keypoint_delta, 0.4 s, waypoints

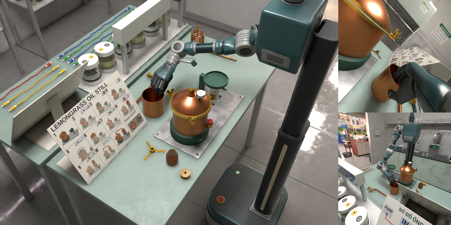R -48 1151 1232, -26 93 -26, -48 -35 -81, 25, tips 15 27 124, 21 67 125, 4 67 125, -12 68 121, -28 69 109. Base. Camera 1250, -1 73 69, 100 1 0

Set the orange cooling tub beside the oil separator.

R501508500497499497501503504t500501500m500501500l500500500
